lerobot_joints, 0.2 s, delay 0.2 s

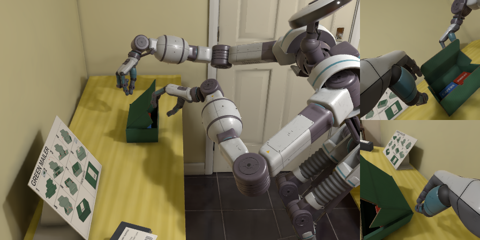R joints 89 43 -38 67 92 -72 -26, 903 -337 943, -5 31 -95, 78 61 16, 0, tips 21 47 153, 25 69 155, 9 54 93. L joints 94 34 -72 123 8 -71 66, 738 -71 994, 54 -17 -82, -77 30 -57, 52, tips 21 -20 153, 29 -94 155, 6 -92 154. Torso joints 392. Base. Camera 765 1513 1902, -5 -85 -52, -100 7 -1
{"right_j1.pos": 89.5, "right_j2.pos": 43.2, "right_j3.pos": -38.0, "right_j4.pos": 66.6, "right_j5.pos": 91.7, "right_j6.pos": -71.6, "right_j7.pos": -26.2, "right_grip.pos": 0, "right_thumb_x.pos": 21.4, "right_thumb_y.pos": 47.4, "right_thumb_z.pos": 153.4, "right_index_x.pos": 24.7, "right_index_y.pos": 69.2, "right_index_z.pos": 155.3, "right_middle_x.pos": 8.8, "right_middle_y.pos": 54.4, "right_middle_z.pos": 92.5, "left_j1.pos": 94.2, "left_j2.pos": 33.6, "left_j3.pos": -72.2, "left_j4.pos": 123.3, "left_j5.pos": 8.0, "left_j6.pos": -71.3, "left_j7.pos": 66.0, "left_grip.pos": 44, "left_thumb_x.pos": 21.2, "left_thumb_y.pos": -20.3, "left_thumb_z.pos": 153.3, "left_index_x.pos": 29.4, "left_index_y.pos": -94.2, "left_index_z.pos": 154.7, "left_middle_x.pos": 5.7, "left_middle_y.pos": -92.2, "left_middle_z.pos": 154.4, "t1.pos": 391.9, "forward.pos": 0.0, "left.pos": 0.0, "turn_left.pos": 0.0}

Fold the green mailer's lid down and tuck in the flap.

{"right_j1.pos": 97.9, "right_j2.pos": 32.8, "right_j3.pos": -42.3, "right_j4.pos": 48.4, "right_j5.pos": 91.5, "right_j6.pos": -80.1, "right_j7.pos": -29.8, "right_grip.pos": 0, "right_thumb_x.pos": 23.4, "right_thumb_y.pos": 68.1, "right_thumb_z.pos": 146.6, "right_index_x.pos": 28.6, "right_index_y.pos": 48.3, "right_index_z.pos": 148.6, "right_middle_x.pos": 8.8, "right_middle_y.pos": 54.4, "right_middle_z.pos": 88.5, "left_j1.pos": 95.0, "left_j2.pos": 25.7, "left_j3.pos": -73.8, "left_j4.pos": 122.2, "left_j5.pos": 0.2, "left_j6.pos": -81.6, "left_j7.pos": 69.4, "left_grip.pos": 19, "left_thumb_x.pos": 21.3, "left_thumb_y.pos": -35.4, "left_thumb_z.pos": 153.3, "left_index_x.pos": 29.4, "left_index_y.pos": -76.4, "left_index_z.pos": 154.7, "left_middle_x.pos": 5.7, "left_middle_y.pos": -77.7, "left_middle_z.pos": 154.4, "t1.pos": 391.6, "forward.pos": 0.1, "left.pos": 0.1, "turn_left.pos": 0.0}
